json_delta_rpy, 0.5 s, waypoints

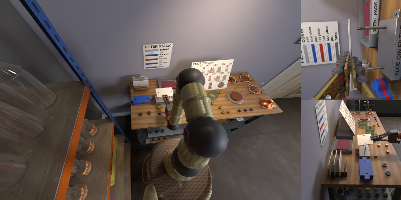R 525 -145 137, 97 -22 -14, -14 3 -99, 3. Base. Camera 43 166 925, 52 -19 -83, -34 -94 0

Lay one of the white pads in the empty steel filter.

{"arm": {"position": {"x": -1.1, "y": 0.3, "z": -11.1}, "rotation": {"roll": 0.2, "pitch": 0.4, "yaw": 0.0}, "grip": 0.00}, "base": {"forward": 0.3, "left": 0.1, "turn_left": 0.0}}
